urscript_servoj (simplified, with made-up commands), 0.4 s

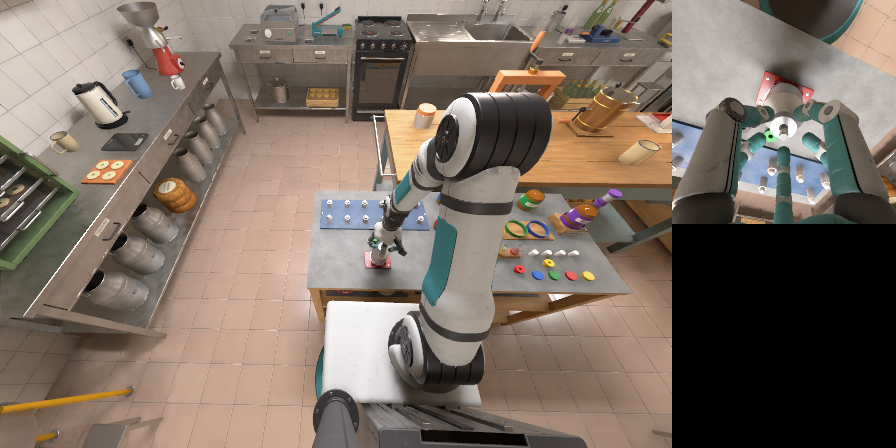R joints -2 29 131 0 21 -56, 444 15 137, 0 0 -100, 52 85 0, 48, tips 0 -32 146, 31 -10 146, 19 26 147, -19 26 146, -30 -10 147. Torso joints 805. Base. Camera 13 189 929, 55 2 -83, 3 -100 0
servoj([-0.0363, 0.5006, 2.2797, 0.0002, 0.3611, -0.9836])
rq_move(177)
set_thumb([0.000, -0.032, 0.146])
set_index([0.031, -0.010, 0.146])
set_middle([0.019, 0.026, 0.147])
set_ring([-0.019, 0.026, 0.146])
set_little([-0.030, -0.010, 0.147])
set_torso([0.805])
set_base([0.000, 0.000, 0.0000])

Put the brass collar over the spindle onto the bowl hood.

servoj([-0.0352, 0.4491, 2.2868, 0.0006, 0.4069, -0.9850])
rq_move(176)
set_middle([0.019, 0.026, 0.146])
set_ring([-0.020, 0.026, 0.146])
set_little([-0.030, -0.010, 0.146])
set_base([0.000, 0.000, -0.0003])
